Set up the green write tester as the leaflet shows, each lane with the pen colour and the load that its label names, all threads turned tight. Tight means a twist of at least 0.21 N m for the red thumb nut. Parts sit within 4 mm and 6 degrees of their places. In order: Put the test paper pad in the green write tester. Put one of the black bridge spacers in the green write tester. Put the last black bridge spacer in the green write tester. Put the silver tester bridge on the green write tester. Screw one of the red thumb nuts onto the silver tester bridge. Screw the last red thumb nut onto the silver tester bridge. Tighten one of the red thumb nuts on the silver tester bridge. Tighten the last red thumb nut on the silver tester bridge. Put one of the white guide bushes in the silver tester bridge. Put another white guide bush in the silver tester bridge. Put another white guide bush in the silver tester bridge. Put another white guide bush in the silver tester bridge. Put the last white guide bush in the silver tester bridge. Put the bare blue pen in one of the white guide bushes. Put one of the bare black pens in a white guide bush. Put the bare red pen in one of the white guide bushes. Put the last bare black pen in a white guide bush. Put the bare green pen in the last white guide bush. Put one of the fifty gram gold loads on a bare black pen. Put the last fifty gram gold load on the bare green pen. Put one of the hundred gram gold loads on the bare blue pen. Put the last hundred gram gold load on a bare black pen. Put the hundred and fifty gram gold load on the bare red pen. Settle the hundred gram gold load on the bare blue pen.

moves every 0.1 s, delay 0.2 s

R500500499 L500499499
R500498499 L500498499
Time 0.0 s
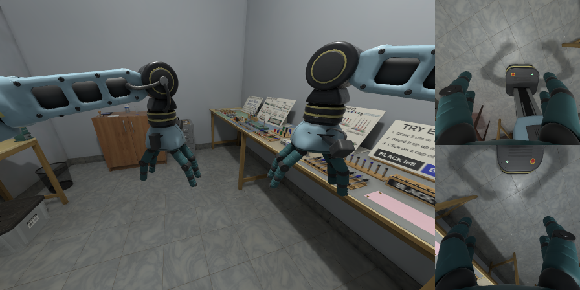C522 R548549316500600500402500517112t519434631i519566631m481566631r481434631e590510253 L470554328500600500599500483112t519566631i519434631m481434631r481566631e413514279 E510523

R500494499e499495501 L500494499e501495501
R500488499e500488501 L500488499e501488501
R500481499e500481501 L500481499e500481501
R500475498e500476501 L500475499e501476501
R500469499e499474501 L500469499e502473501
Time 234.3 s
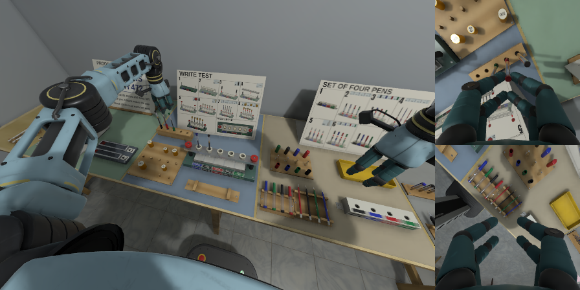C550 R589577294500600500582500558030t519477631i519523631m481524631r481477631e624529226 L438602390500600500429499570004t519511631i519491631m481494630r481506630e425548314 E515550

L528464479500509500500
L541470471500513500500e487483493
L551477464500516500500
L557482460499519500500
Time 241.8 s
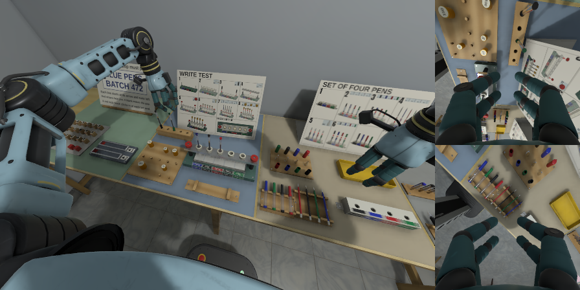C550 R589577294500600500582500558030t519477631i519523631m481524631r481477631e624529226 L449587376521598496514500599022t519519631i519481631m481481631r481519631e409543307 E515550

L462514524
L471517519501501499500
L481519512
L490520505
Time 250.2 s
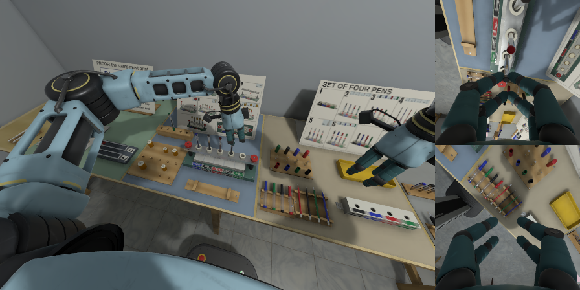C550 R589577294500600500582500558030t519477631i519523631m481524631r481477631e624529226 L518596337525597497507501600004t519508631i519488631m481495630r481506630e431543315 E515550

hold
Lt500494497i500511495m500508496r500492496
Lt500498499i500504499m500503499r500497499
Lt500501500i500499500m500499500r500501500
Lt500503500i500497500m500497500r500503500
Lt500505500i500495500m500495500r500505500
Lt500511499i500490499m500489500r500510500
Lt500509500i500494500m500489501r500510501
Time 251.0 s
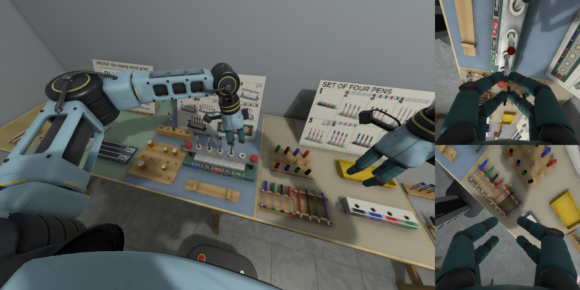C550 R589577294500600500582500558030t519477631i519523631m481524631r481477631e624529226 L518597337525597497507501600008t519510631i519486632m481493631r481508630e431543316 E515550

Lt500505500i500498500
Li500501500
Lm500498500r500502500
L499498499
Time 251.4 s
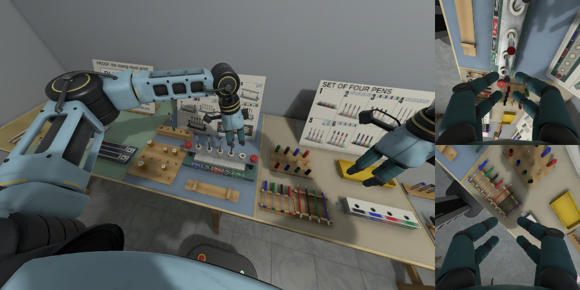C550 R589577294500600500582500558030t519477631i519523631m481524631r481477631e624529226 L518597337525597497507501600024t519520631i519479631m481483631r481517631e431543315 E515550

L499491499
L497482501
L486474509
L472472518500501500500
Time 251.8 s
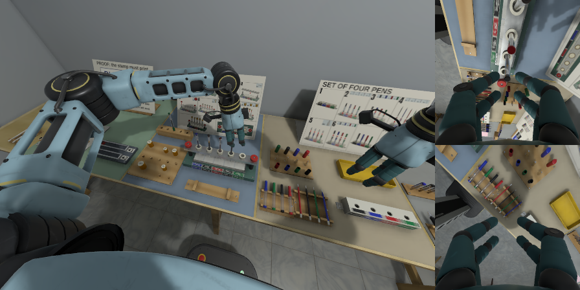C550 R589577294500600500582500558030t519477631i519523631m481524631r481477631e624529226 L518595337525597497507501600023t519520631i519480631m481481631r481519631e431543315 E515550

L457477527
L447485534500502500500
L442491538
L441494539500502500500e475501491
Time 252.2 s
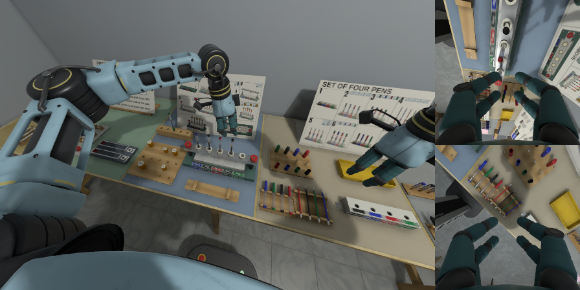C550 R589577294500600500582500558030t519477631i519523631m481524631r481477631e624529226 L508587343525597497508501600023t519520631i519480631m481481631r481519631e426541314 E515550

L441496539501502500500
L441496538501502500500
L441497538501502500500
L440497538501502501500
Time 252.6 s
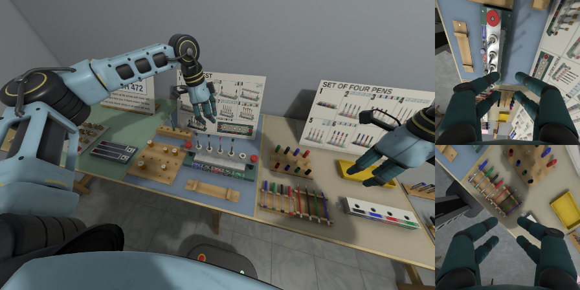C550 R589577294500600500582500558030t519477631i519523631m481524631r481477631e624529226 L489585356526597496510501599023t519520631i519480631m481481631r481519631e417541311 E515550

L440497539501502501500
L440497539501502501500
L441500539500502500500
L443505537501502500500
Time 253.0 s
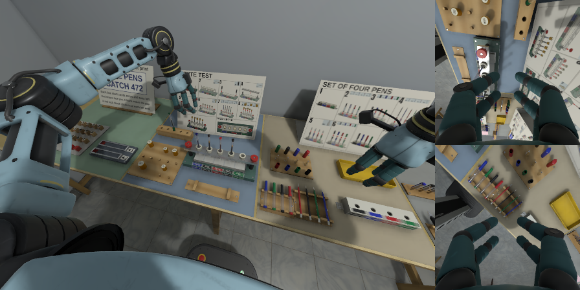C550 R589577294500600500582500558030t519477631i519523631m481524631r481477631e624529226 L470584369526597496513501599023t519520631i519480631m481481631r481519631e412542309 E515550

L450518533
L460530526501501501500
L475534516
L487531508
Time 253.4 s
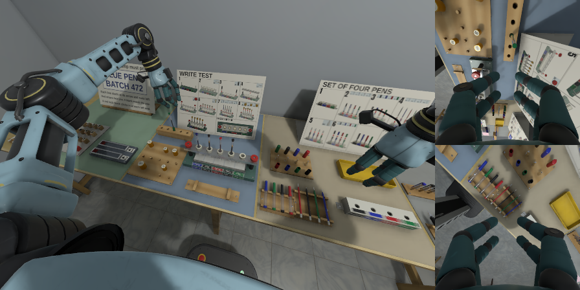C550 R589577294500600500582500558030t519477631i519523631m481524631r481477631e624529226 L452587381527596495515501599023t519520631i519480631m481481631r481519631e415544310 E515550

L495520502
hold
hold
hold
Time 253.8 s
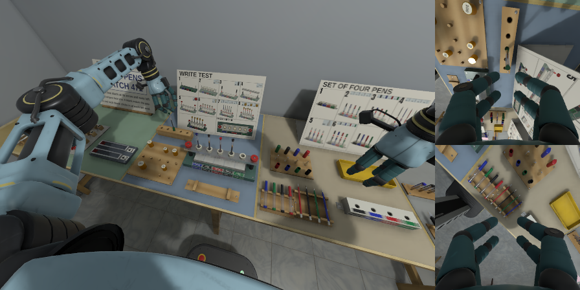C550 R589577294500600500582500558030t519477631i519523631m481524631r481477631e624529226 L447596384526596495515501599023t519520631i519480631m481481631r481519631e417547311 E515550

hold
hold
hold
L502499498
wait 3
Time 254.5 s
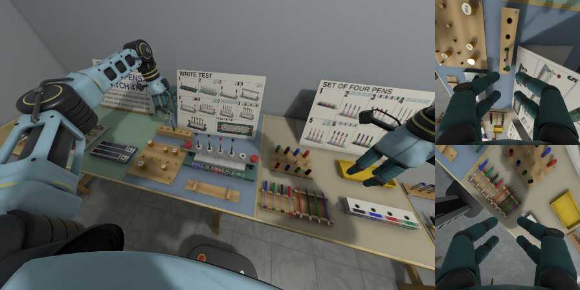C550 R589577294500600500582500558030t519477631i519523631m481524631r481477631e624529226 L447597384526597496515501599023t519520631i519480631m481481631r481519631e417548311 E515550

hold
L500508498500501500500
L500516498
L500522499501501500500
L500521499
